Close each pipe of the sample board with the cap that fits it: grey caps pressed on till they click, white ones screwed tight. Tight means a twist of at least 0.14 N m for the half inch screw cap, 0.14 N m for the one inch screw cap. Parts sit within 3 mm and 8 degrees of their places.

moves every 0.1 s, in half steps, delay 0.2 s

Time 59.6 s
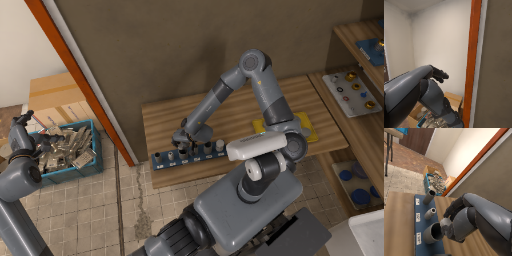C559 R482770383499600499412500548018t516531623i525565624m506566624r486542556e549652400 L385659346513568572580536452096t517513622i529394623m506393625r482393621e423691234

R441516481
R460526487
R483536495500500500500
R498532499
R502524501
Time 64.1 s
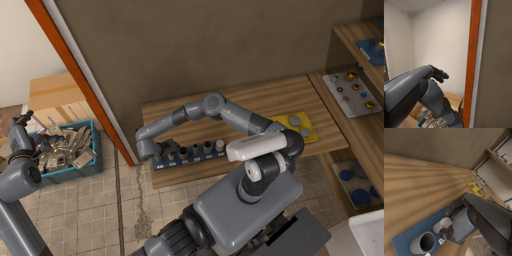C559 R467780379500600499563501578031t518523623i526570624m506571624r486543556e521687387 L385659346513568573580536452096t517513622i529394623m506393625r482393621e423691234

R500504496501384498500
R502500496500384500500
R503498497500384500500
R505500498500384500500m500498500
R504500500500384500500
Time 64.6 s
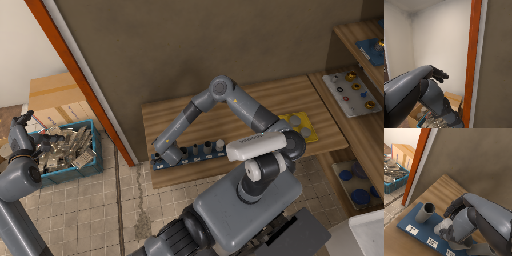C559 R467781378500600500459500591029t518523624i525567624m506569624r486543556e528671393 L385659346514567573580536452096t517513622i529394623m506393625r482393621e423691234

R504500500500394500500
R504500502500434500500
Rm500500499 L499500497
R500500500497498501500
hold
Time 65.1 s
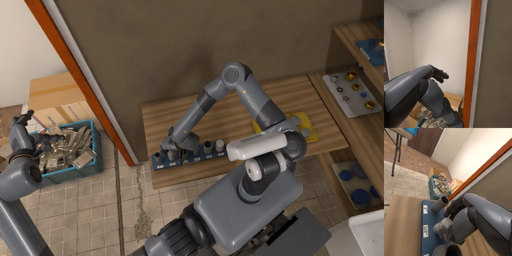C559 R469782378500600500408500540029t518523624i525567624m506568624r486543556e537663397 L385659346513568572580536452096t517513622i529394623m506393625r482393621e423691234

hold
hold
hold
R499500502m500500501
hold
R499500502
